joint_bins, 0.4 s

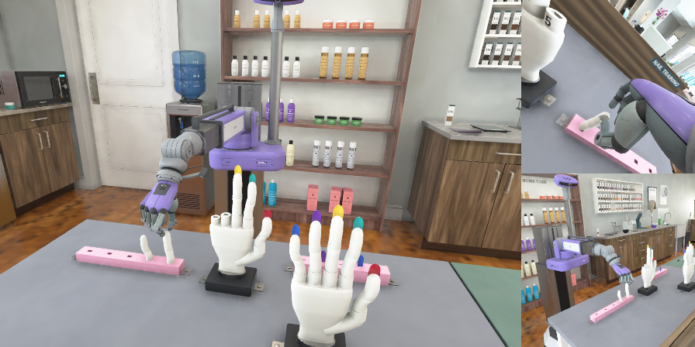R joints 14 90 114 2 -48 -3, 756 -154 906, 8 -2 -100, 98 -20 9, 11, tips 18 27 104, 18 69 105, 6 36 87, -8 32 78, -18 32 71. Torso joints 600. Base. Camera 1468 64 1317, -95 3 -32, 2 100 3

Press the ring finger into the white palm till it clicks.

128 125 140 127 115 129 10 128 132 128 128 124 128 128 128 128 128 128 128 128 128 128 128 128 128 128
